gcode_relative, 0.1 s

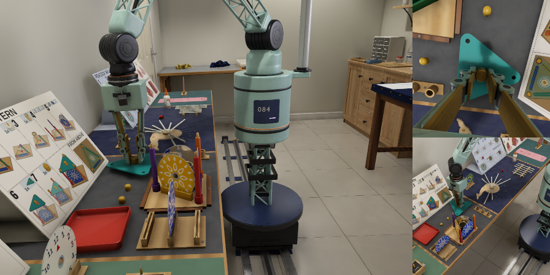R 637 -532 52, -1 1 -100, 0 -100 -1, 27. Camera 1536 -278 429, -94 -2 -34, 0 100 -4

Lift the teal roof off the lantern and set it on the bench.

G91 G1 X0.3 Y0.2 Z-4.7 A0.0 B0.0 C0.0 S0.0
